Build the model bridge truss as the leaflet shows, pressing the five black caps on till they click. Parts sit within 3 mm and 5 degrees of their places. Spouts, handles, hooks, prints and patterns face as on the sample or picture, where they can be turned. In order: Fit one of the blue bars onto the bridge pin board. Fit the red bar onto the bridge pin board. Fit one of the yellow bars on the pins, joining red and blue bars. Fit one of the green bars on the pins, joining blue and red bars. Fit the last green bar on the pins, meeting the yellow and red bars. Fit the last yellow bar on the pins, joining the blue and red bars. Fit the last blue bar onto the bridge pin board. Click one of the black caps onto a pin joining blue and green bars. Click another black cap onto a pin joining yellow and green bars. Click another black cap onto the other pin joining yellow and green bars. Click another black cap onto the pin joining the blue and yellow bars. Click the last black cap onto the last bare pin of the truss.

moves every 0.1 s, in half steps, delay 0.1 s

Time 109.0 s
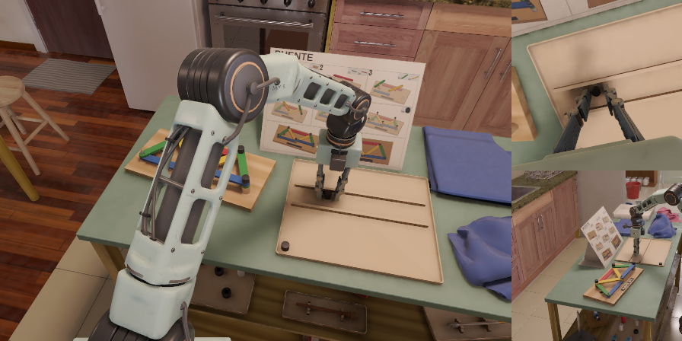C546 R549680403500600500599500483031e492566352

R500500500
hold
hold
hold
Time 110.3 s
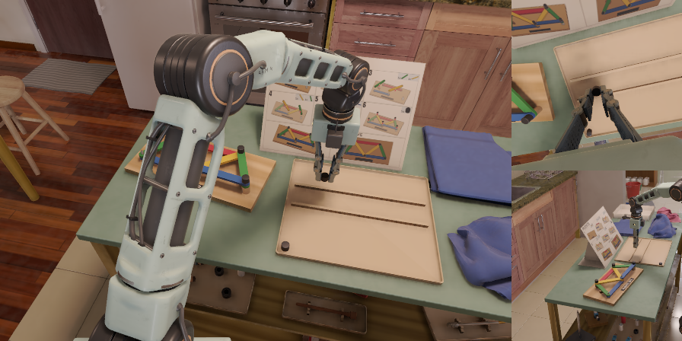C546 R543661404500600500598500482018e487559346

R426476513498530499500
R415490515498532499500
R401496519499532502500e441486493
R392500519499532502500
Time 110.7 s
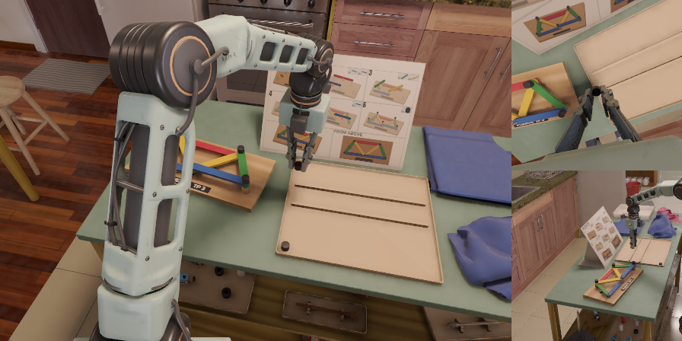C546 R528656407500600500593499464018e477554343

R392502520499530502500
R392500519500530500500
R395500517500530500500
R394500519499528502500
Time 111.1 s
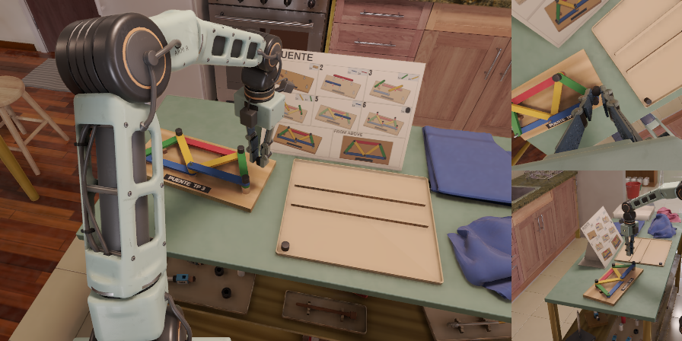C546 R505656411500600499582499443018e464551341

R394502519499530502500
R399500519500532500500
R401500517502532501500
R416504516501532503500
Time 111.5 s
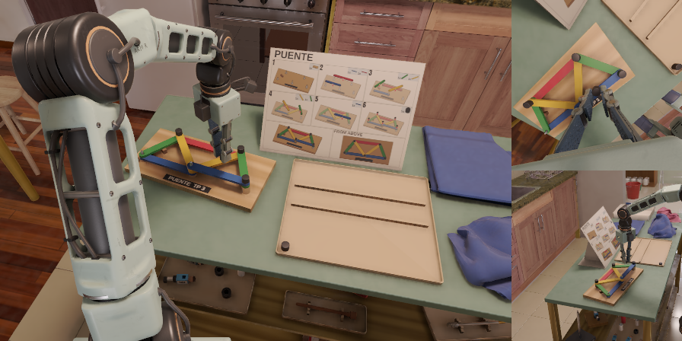C546 R482656415501600499567499426018e454551339

R430506512499530502500
R437512512499520502500
R439516511
R459518507
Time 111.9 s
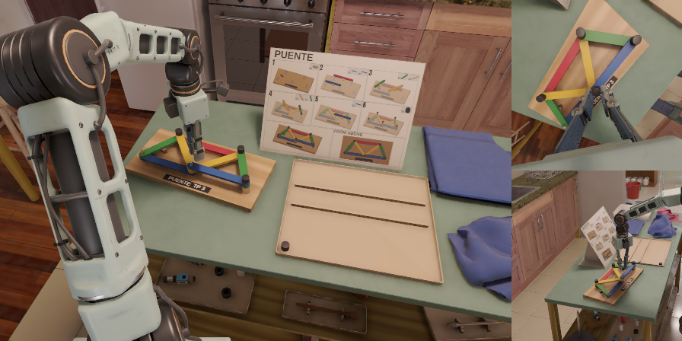C546 R463658418500600499550499413018e447553340

R482514504
R496508501
hold
hold
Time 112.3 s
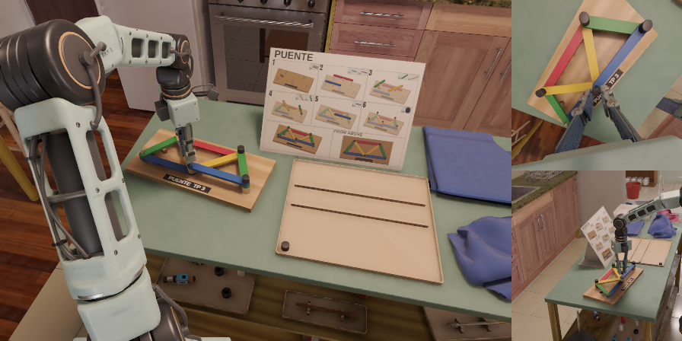C546 R459660419500600499550500413018e445554341

R500500500
hold
R500506500e491506501
R500514500e490506503
R498516499
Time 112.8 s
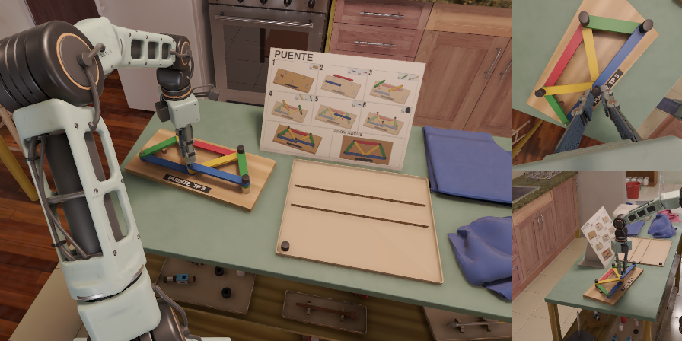C546 R459661419500600499550500414018e444554341

R500514500
R500514500
R500516500
R500518500
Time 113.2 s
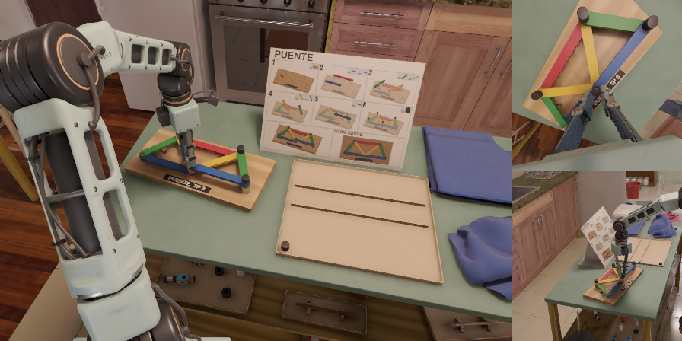C546 R459665419500600500550500414018e443555342

R500520500
R500526500
R500532500
hold
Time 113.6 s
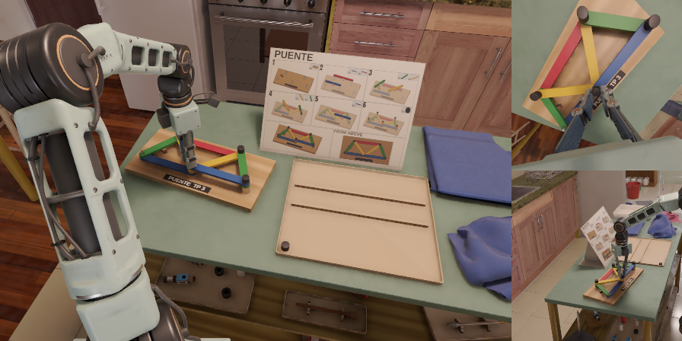C546 R459665419500600500550500413018e443556343

hold
R498522499
R498514499
R498504499
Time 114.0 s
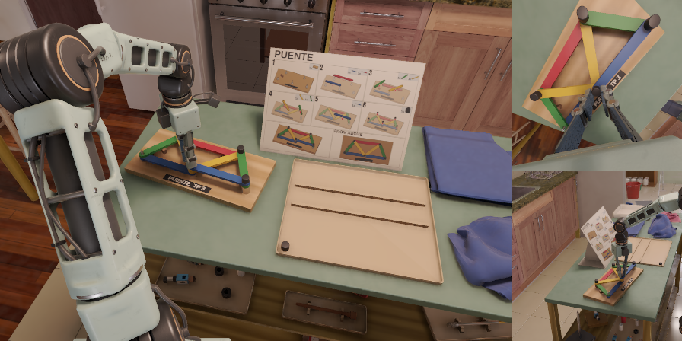C546 R459665419500600500550500413018e443556343

R498498499
R498496499
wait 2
R500500500500500500500
hold
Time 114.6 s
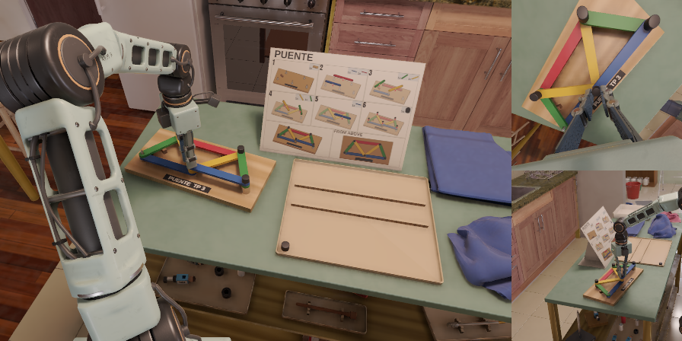C546 R459665419500600500550500413018e443556342

hold
hold
R500500500500500500512
hold
hold
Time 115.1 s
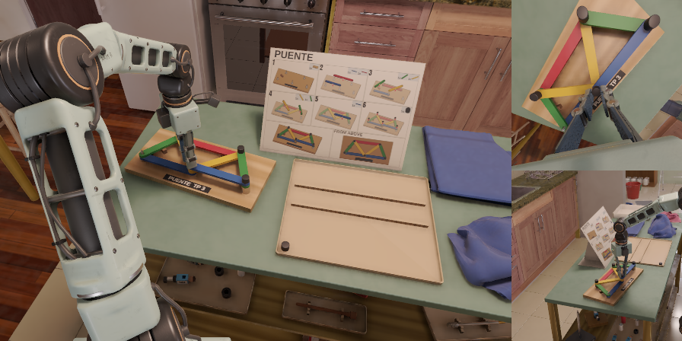C546 R459665419500600500550500413020e443556342

hold
R500494500
R500480500
R510472491
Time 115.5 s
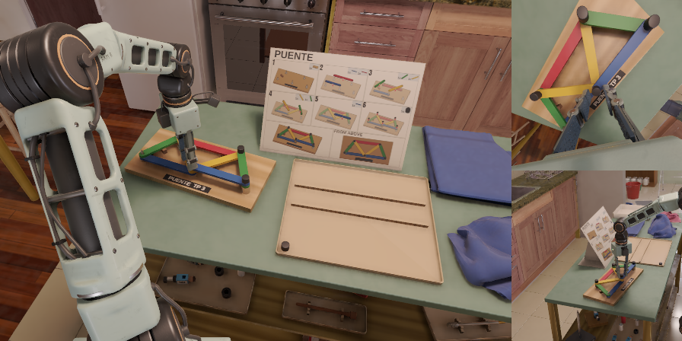C546 R459665419500600500550500413031e443555342

R534478467500504500500
R558488446500508500500
R572494438500512500500
R577500433498514499500
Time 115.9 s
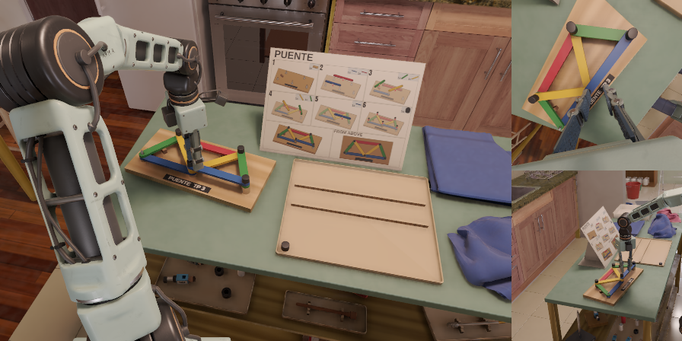C546 R466660413500600500548500412031e447551336

R576504433498514499500
R573504434500512500500
R576502433500512500500
R578502431498514499500
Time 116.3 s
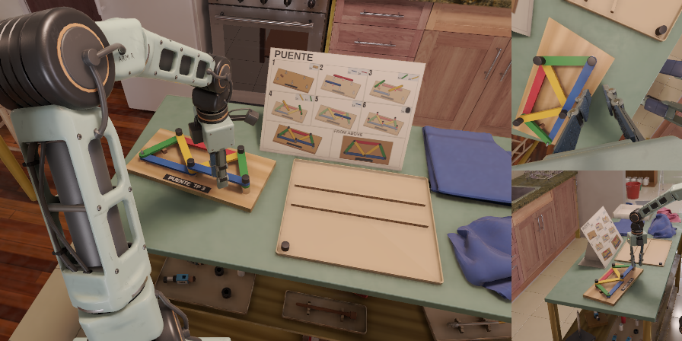C546 R482661398500600500538500408031e454545328

R578504431498512499500
R576504433498512499500
R576504433498514499500
R575508435498516499500
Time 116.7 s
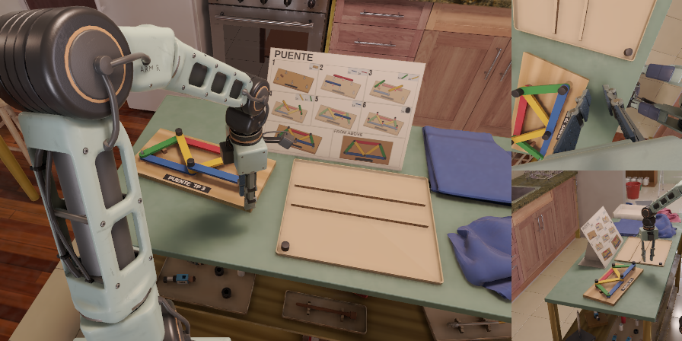C546 R499661383499600500529500404031e461541322

R575514435498516499500
R564522441499512497500
R549532455
R530534472
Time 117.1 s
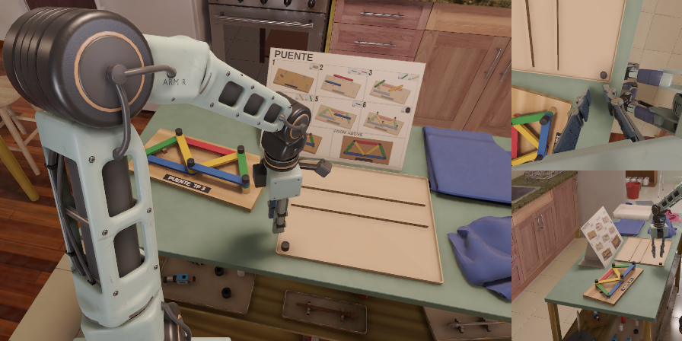C546 R515664368499600500518500402031e466540320

R515526488500500500500
R506516496
hold
R499502502
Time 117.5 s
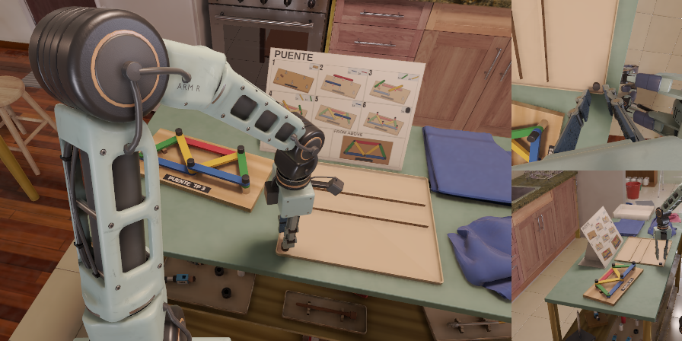C546 R519670364499600500518500402031e468542323

hold
hold
R500500500500500500470
hold
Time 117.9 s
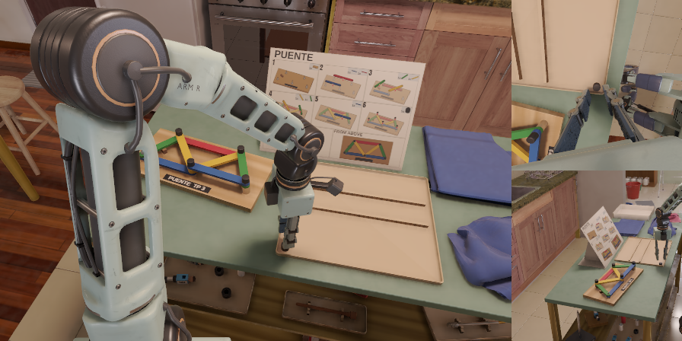C546 R519670365500600500518500402031e468542324

hold
hold
hold
hold
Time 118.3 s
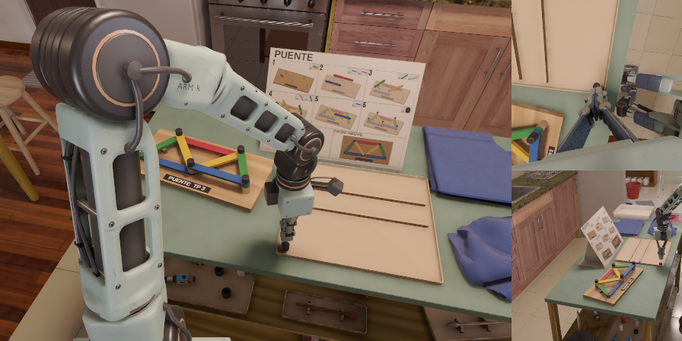C546 R519670365500600500518500402000e468542324

R500504500
R500516500
R499526502
R500528500
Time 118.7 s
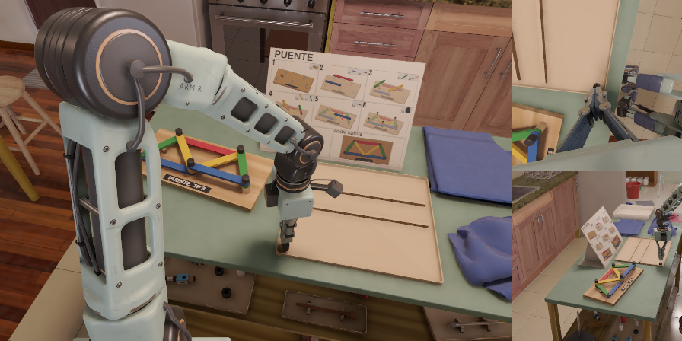C546 R519672365499600500518500402000e469542325

R500524500
R498520499
R500514500
hold
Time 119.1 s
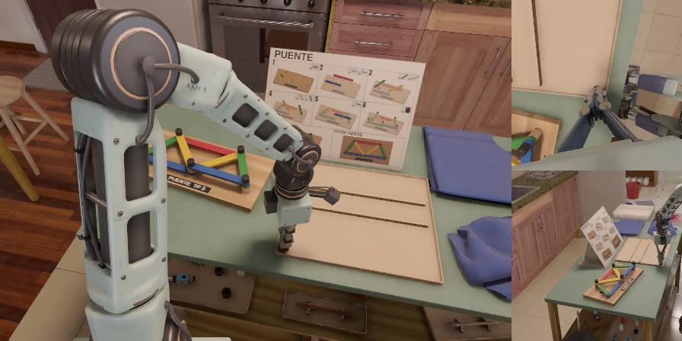C546 R519677365499600500518500402000e469544329

hold
R500504500
R500502500e492504506
R505502504e494506511
R509502510e501506511
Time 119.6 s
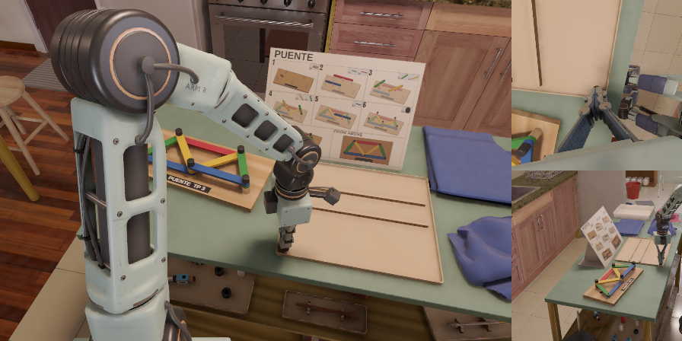C546 R519677365499600500518500402000e469545330

R513502513
R511502512
R511502512
R511500512
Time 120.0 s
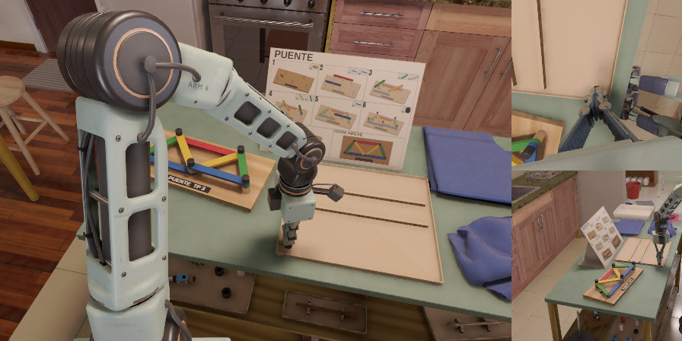C546 R521677367499600500518500402000e469546332

R508490509
R501482503500500500529
R499480497
R499484497
